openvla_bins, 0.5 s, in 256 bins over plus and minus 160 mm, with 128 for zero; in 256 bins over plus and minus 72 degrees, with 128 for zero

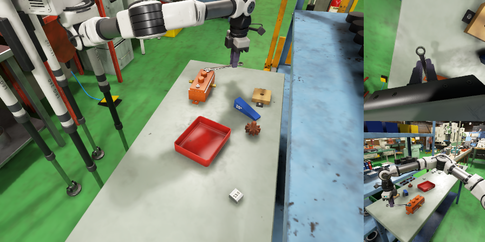R 215 -239 918, 2 72 70, 25 67 -70, 12. Base. Camera 536, -4 -72 -69

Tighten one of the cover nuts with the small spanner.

129 135 121 129 136 136 0 128 128 128
